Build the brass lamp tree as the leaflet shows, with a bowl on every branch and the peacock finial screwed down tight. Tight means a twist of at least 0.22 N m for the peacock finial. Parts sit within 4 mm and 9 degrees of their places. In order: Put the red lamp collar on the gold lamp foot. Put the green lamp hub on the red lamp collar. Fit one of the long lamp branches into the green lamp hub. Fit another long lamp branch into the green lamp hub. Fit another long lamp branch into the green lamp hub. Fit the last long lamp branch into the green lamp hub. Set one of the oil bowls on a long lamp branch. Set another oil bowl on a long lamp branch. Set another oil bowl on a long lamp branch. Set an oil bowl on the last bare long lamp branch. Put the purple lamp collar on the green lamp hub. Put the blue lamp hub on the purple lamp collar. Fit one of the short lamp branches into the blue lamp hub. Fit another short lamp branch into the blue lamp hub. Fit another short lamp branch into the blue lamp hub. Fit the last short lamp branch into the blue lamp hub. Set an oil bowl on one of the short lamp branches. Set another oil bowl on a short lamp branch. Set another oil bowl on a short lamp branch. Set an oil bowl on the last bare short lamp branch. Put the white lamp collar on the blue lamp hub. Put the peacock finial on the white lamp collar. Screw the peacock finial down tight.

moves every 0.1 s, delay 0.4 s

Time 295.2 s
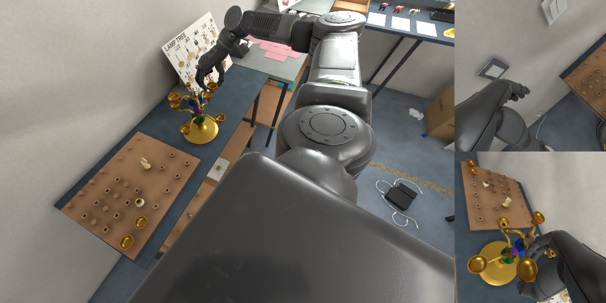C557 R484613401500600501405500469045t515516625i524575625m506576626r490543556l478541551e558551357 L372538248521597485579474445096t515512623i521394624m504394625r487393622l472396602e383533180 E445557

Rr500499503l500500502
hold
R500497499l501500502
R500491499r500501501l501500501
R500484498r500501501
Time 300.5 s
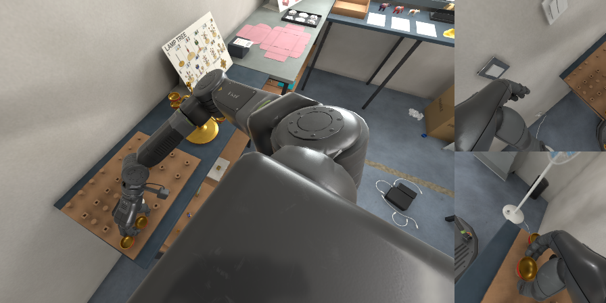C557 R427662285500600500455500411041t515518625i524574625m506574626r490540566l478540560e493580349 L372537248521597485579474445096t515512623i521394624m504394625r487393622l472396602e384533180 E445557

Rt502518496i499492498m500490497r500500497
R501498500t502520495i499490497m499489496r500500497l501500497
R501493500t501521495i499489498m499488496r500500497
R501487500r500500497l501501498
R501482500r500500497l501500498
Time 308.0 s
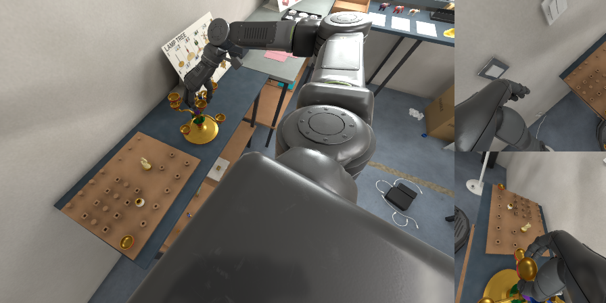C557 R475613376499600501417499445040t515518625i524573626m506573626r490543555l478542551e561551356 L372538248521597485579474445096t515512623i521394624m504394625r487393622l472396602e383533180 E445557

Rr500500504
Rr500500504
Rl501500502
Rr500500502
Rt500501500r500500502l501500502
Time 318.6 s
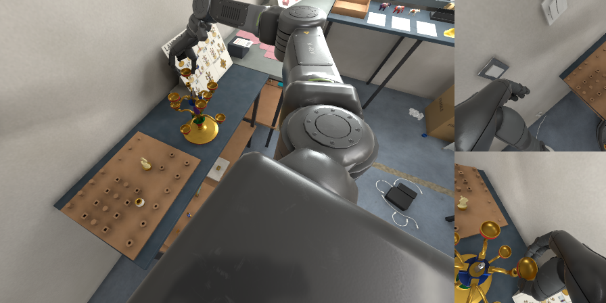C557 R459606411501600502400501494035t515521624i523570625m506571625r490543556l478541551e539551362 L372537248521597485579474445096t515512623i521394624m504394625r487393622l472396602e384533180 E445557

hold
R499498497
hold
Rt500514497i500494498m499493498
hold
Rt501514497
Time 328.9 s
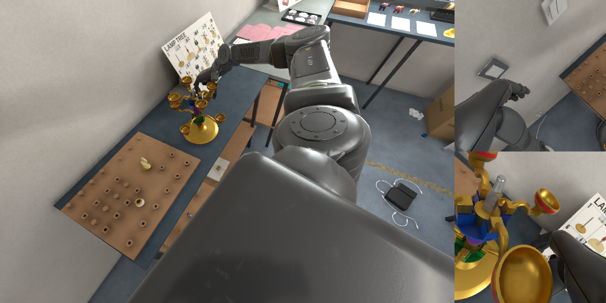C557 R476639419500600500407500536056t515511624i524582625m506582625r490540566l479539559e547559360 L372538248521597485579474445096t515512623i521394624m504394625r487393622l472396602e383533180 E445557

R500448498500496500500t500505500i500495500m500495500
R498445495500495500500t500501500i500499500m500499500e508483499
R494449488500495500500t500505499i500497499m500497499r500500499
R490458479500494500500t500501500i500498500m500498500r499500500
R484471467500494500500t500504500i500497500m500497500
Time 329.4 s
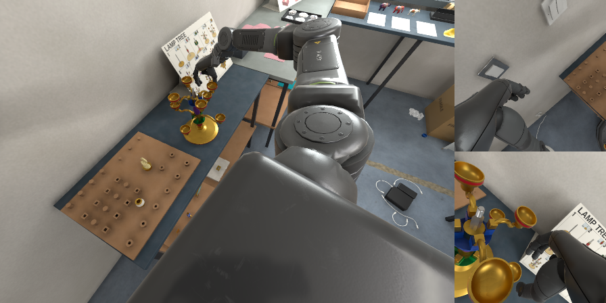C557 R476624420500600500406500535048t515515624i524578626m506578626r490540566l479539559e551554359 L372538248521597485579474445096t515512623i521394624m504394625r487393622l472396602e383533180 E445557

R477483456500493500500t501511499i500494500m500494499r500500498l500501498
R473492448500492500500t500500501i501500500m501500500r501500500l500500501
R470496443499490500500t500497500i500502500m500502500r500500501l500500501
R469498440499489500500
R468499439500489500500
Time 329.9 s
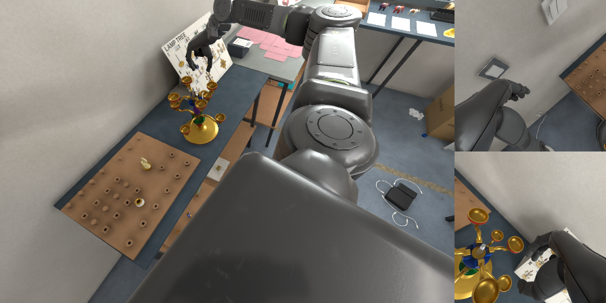C557 R473603413499600501403499526040t515519624i523574625m506574625r490540566l479539559e555548358 L372538248521597485579474445096t515512623i521394624m504394625r487393622l472396602e383533180 E445557

R468500439500489500500t500499500e488497505
R469501439500489500500e483497506
R469504439499488500500e479497507
R470510440499488500500
R470515443500489500500
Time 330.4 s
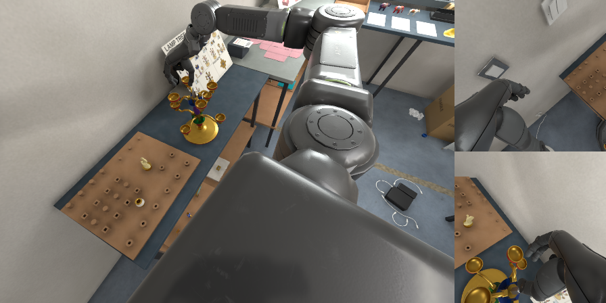C557 R458601386500600501400500510039t515520624i524574625m506574625r490540566l478539560e555548358 L372538248521597485579474445096t515512623i521394624m504394625r487393622l472396602e383533180 E445557

R471522444500489500500
R472528446500489500500
R474533448500489501500
R475537451500490501500e461512502
R477541453500490501500
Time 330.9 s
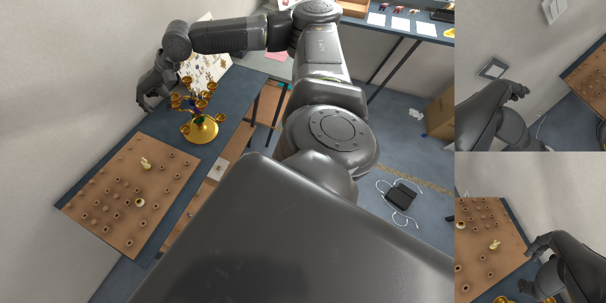C557 R443605357500600500400500490040t515519624i524574625m506574625r490540566l478539560e544548362 L372538248521597485579474445096t515512623i521394624m504394625r487393622l472396602e383533180 E445557

R477542455500491500500
R478544455500492500500
R478542458500493501500
R480538461500494501500
R484534466500496501500
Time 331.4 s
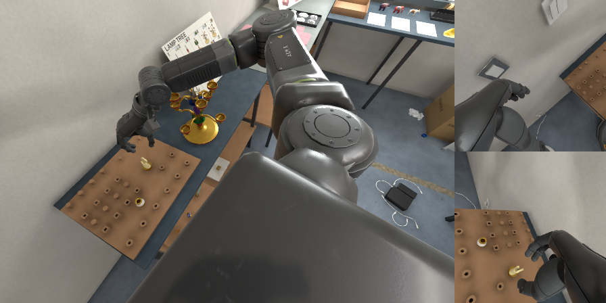C557 R430622332500600500404500472040t515519624i524574625m506574625r490540566l478539560e525554363 L372537248521597485579474445096t515512623i521394624m504394625r487393622l472396602e384533180 E445557

R490530474
R495526482500499501500
R499519490
R501513495
R501505499500500500500
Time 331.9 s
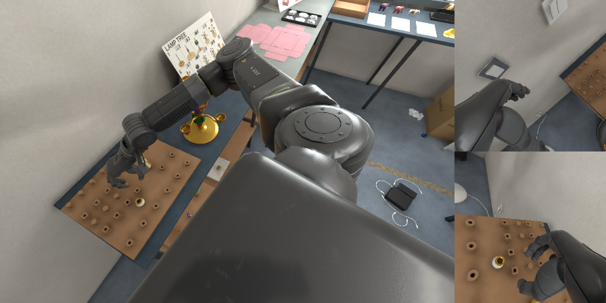C557 R420642312500600500408500461040t515519624i524574625m506574625r490540566l478539560e506567358 L372537248521597485579474445096t515512623i521394624m504394625r487393622l472396602e384533180 E445557

R501501499
hold
hold
hold
hold
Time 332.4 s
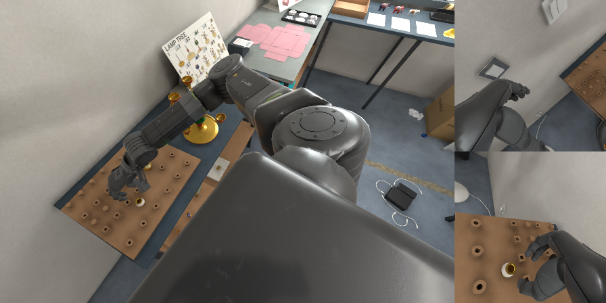C557 R418651307500600500408500461040t515519624i524574625m506574625r490540566l478539560e502574355 L372537248521597485579474445096t515512623i521394624m504394625r487393622l472396602e384533180 E445557

R502499502
hold
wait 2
R502506495
R504513490
R505520488e497513494
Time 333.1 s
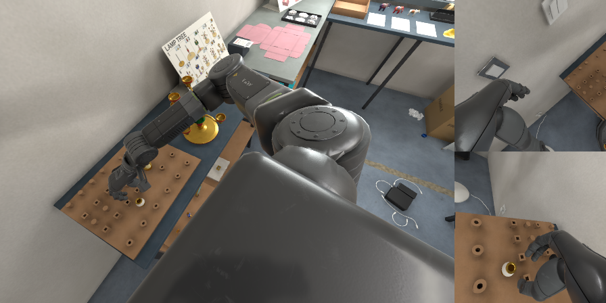C557 R418651307500600500408500461040t515519624i524574625m506574625r490540566l478539560e503574355 L372537248521597485579474445096t515512623i521394624m504394625r487393622l472396602e384533180 E445557

R505522491t500503500i500498500m500498500e497513493
R503521495t500505500i500495500m500496500
R502516498t500505500m500496500
R501508500t500504500i500495500m500496500
Rt500504500i500495500m500496500
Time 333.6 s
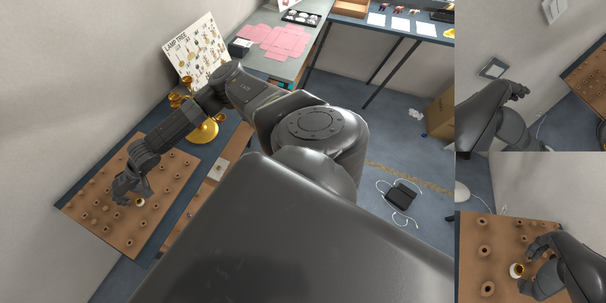C557 R420657304500600500408500461040t515519624i524574625m506574625r490540566l478539560e502577354 L372537248521597485579474445096t515512623i521394624m504394625r487393622l472396602e384533180 E445557

R501499500t500504500i500495500m500496500
Rt500504500i500495500m500496500
Rt500504500i500495500m500496500
Rt500501500i500495500m500496500
Rt500503499i500498499m500499499
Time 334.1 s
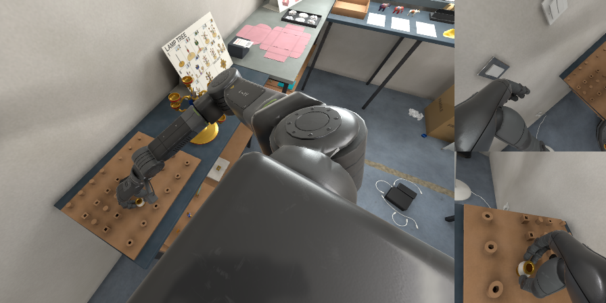C557 R420663303500600500408500461026t515526624i524566625m506568625r490540566l478539560e502581352 L372538248521597485579474445096t515512623i521394624m504394625r487393622l472396602e384533180 E445557

Rt501512497i499496498m500496498r500500498l501500498
Rt502520494i499493497m500493497r500500497
R501498500t502520493i499492497m500492497l501500497
R501493500t501519494i498490497m500491497r500500497
R501487500t501518494r500500497l501500497
R500482500r500500497
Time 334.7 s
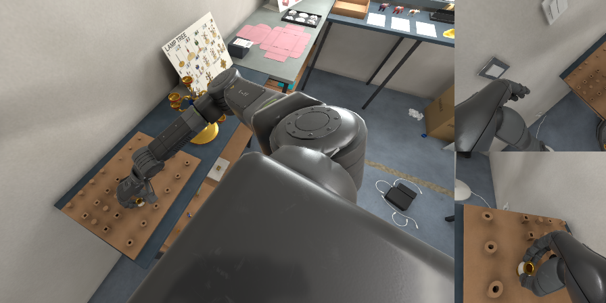C557 R420663303500600500408500461019t516530624i524562625m506564625r490540565l479539559e502581352 L372538248521597485579474445096t515512623i521394624m504394625r487393622l472396602e384533180 E445557

R500480499r500500497l500500498
R501479499r500501497l500500498
R501480500
R501486500r500501498l500501498
R501493500
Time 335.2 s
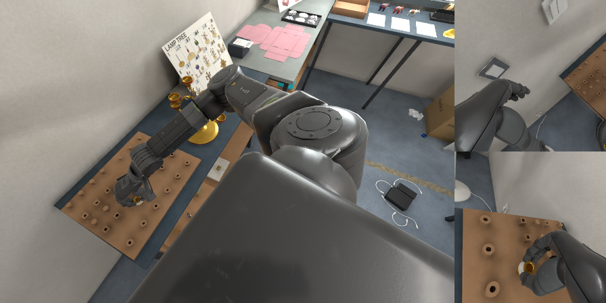C557 R420658303500600500408500461017t516531624i523562625m506564625r490540561l479539555e502579353 L372538248521597485579474445096t515512623i521394624m504394625r487393622l472396602e384533180 E445557

hold
Rm499490496r500501499l500501499
hold
R501495501
R502489502r500501499l500501499
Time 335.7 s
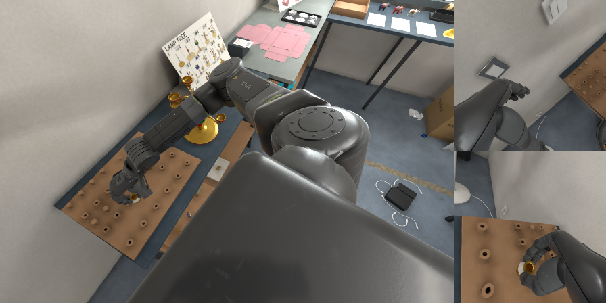C557 R420652303500600500408500461017t516531624i523562625m506564625r490541557l478540552e503576354 L372538248521597485579474445096t515512623i521394624m504394625r487393622l472396602e384533180 E445557

R506482509
R511479518
R517477531e523474514
R523475540
R526471547
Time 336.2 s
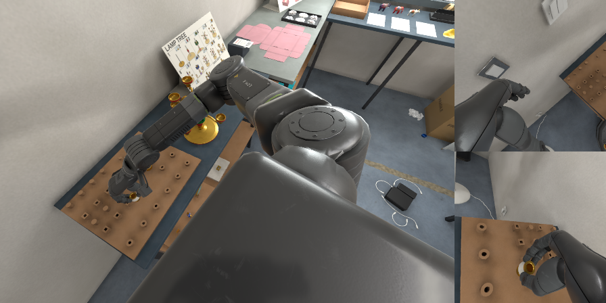C557 R420650304500600500408500461017t516531624i523562625m505564625r490542556l478542551e503575355 L372538248521597485579474445096t515512623i521394624m504394625r487393622l472396602e384533180 E445557

R529468550
R529467553
R530466554
R529466554
R529466553
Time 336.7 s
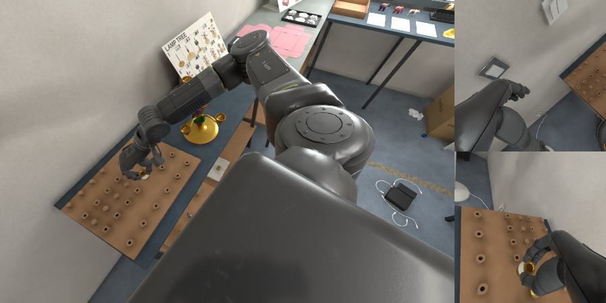C557 R430638322499600500408500461017t516531624i523562625m505564625r490542556l478542551e516563361 L372538248521597485579474445096t515512623i521394624m504394625r487393622l472396602e384533180 E445557

R530466555500500500500
R530466554e531489495
R529466554e525489495
R529466553e518490496
R528467552500499500500
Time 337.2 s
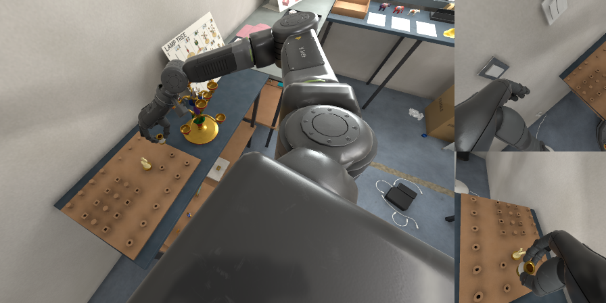C557 R444621348499600500408499461017t516531624i523562625m505564625r490542556l478542551e538554362 L372538248521597485579474445096t515512623i521394624m504394625r487393622l472396602e384533180 E445557

R528468550
R525471545
R522475539
R517483529
R513493522t500518494r499501500
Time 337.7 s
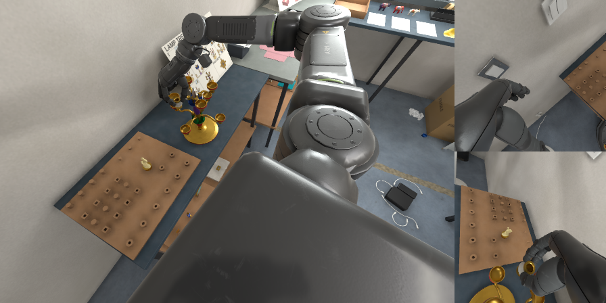C557 R458605375498600500408498460017t516531624i523562625m505564625r490542556l478542551e550549360 L372538248521597485579474445096t515512623i521394624m504394625r487393622l472396602e383533180 E445557

R508502514
R504510507
R502510502
R501506499
hold
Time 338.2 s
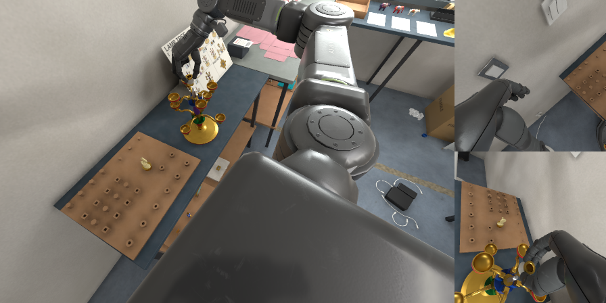C557 R467598392498600500408498460017t515531624i523562625m505564625r490543556l478542551e551548360 L372538248521597485579474445096t515512623i521394624m504394625r487393622l472396602e383533180 E445557

hold
hold
hold
hold
hold
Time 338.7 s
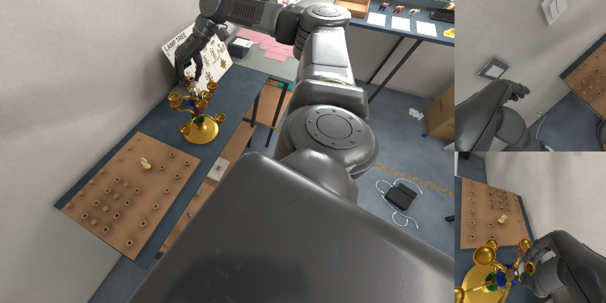C557 R467601393499600500408499460017t515531624i523562625m505564625r490543556l478542551e550549360 L372538248521597485579474445096t515512623i521394624m504394625r487393622l472396602e383533180 E445557

R500498498
hold
R500498498
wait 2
R500501498500500501500
R501504498
R501505498500500501500
R501505498
R500505498
R500507498
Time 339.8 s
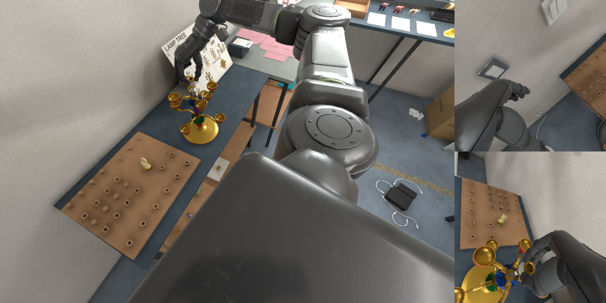C557 R467601393498600500408498460017t515531624i523562625m505564625r490543556l478542551e550549360 L372538248521597485579474445096t515512623i521394624m504394625r487393622l472396602e383533180 E445557

R500508498
R501509498
R501508499
R500507499
R500504499
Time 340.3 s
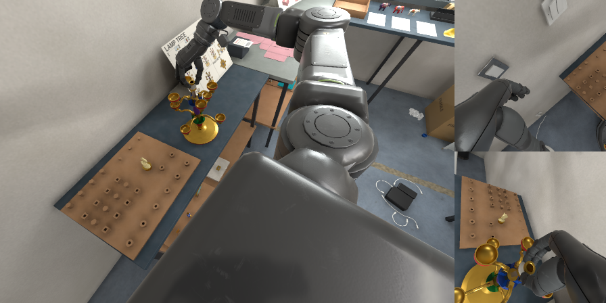C557 R467605393498600500408498460017t515531624i523562625m505564625r490543556l478542551e550550360 L372538248521597485579474445096t515512623i521394624m504394625r487393622l472396602e383533180 E445557

R500501498
hold
hold
hold
R500501499
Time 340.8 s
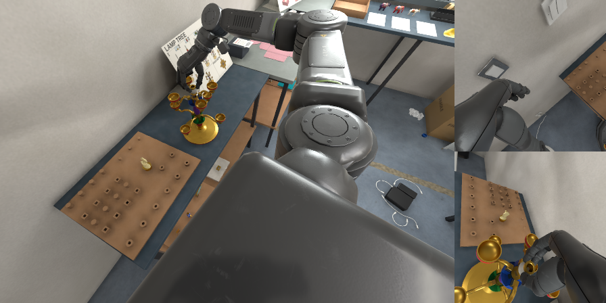C557 R467610393498600500408498460017t515531624i523562625m505564625r490543556l478542551e550551360 L372538248521597485579474445096t515512623i521394624m504394625r487393622l472396602e383533180 E445557

R500504499
R500506498
R500506498
R500506498
R500505498
Re500497500
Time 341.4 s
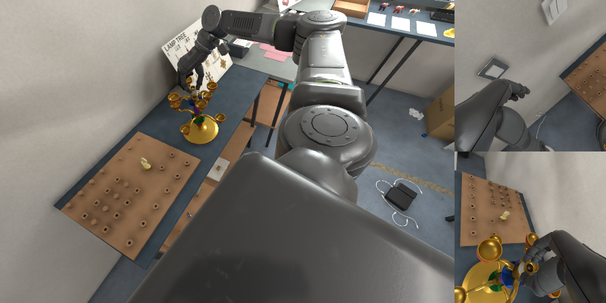C557 R467611393498600500408498460017t515531624i523562625m505564625r490543556l478542551e550552360 L372538248521597485579474445096t515512623i521394624m504394625r487393622l472396602e383533180 E445557

hold
hold
hold
R500499499t501513496i499493498m500492497
Rt500504499i500498499m500497499
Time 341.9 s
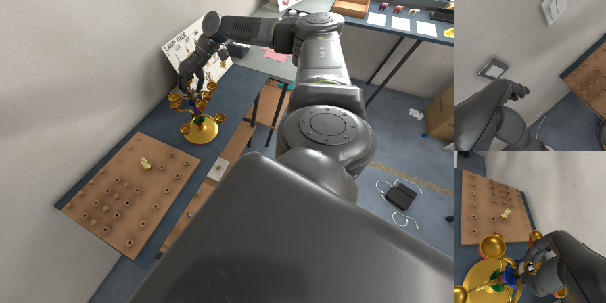C557 R467614393498600500408498460017t515531624i523562625m505564625r490543556l478542551e549552360 L372538248521597485579474445096t515512623i521394624m504394625r487393622l472396602e383533180 E445557

Rt500499500i500501500m500501500
Rt500499500
Rt500499500i500502500m500502500
Rt500498500i500503500m500503500
Rt500495500i500506500m500506500r500499501l500499501
Rt500491500i500509500m500508500r500500503l501497503
R501498498t500493500m501505500r500498506l500499504
Rr500499503l501498504
Ri500502500m501501500r501497504l501499505
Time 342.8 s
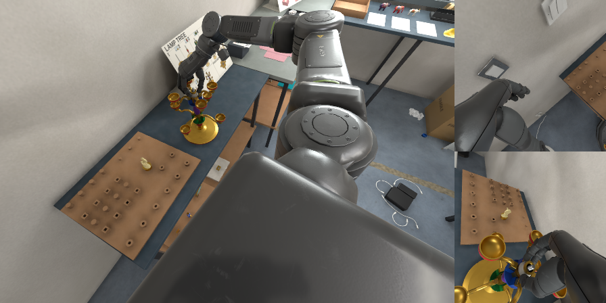C557 R467614393498600500408498460024t515527624i523565625m505568625r490543556l478542551e549552360 L372538248521597485579474445096t515512623i521394624m504394625r487393622l472396602e383533180 E445557

Rr501498504
Rr500499503l500501503
Rr500500502l500500502
hold
Rr500501501
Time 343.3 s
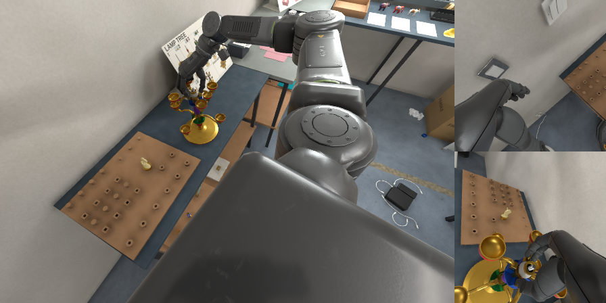C557 R467614393498600500408498460039t515520624i523574625m506574625r490540562l479539557e549551360 L372538248521597485579474445096t515512623i521394624m504394625r487393622l472396602e383533180 E445557

R500497499t501499500
R500491499
R499484498
R497480494
R492481490t500497500i500503500m500503500
R483487483t500495500i500505500m500505500
R474494475
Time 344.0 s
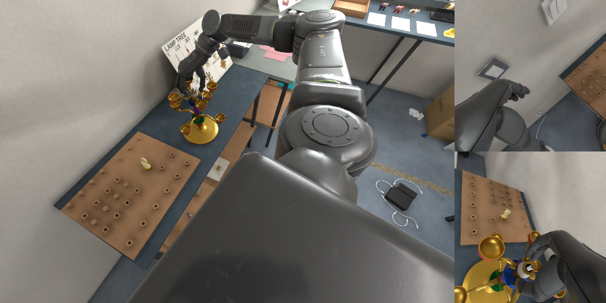C557 R467612393497600500408498460040t515519624i523574625m507575625r490540566l478539560e549551360 L372538248521597485579474445096t515512623i521394624m504394625r487393622l472396602e383533180 E445557

R464498466
R457499459e480498505
R452503455e472498506
R451509453500500499500e468501505
R452519453e461504505
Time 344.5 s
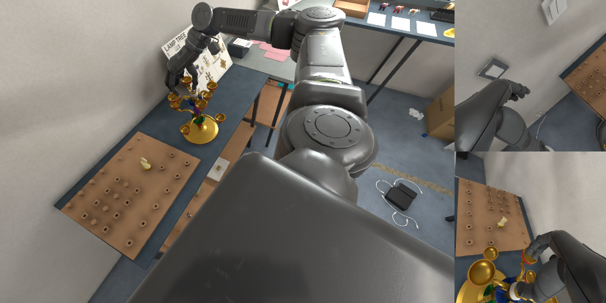C557 R459607386498600500408498460049t515515624i524579625m507579625r490540566l478539560e548550361 L372537248521597485579474445096t515512623i521394624m504394625r487393622l472396602e383533180 E445557

R453527455
R458538460501499500500
R462543463
R467547467
R470546471500500500500
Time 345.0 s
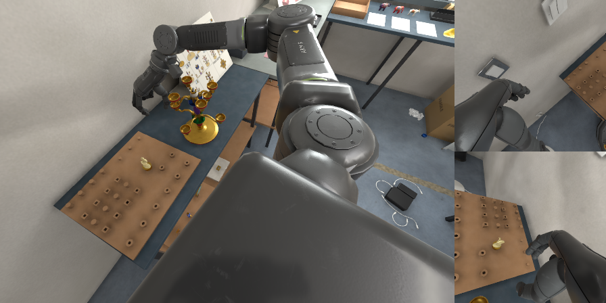C557 R436612364499600499408499460050t515514624i524579625m507580625r490540566l478539560e534549363 L372537248521597485579474445096t515512623i521394624m504394625r487393622l472396602e384532180 E445557

R478541477e468517492
R486534483
R494526489
R499520493
R502510497
